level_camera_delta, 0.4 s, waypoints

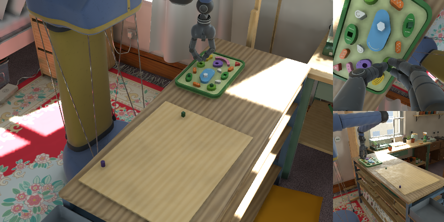R 179 1115 1793, 0 100 0, -99 0 11, 1, tips 0 -13 177, 15 7 176, -15 14 179. Base. Camera 1185, 1 63 78, 100 -1 0

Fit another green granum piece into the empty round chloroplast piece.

R500503500500500500499t500505498i500500500m500492497 B500500500
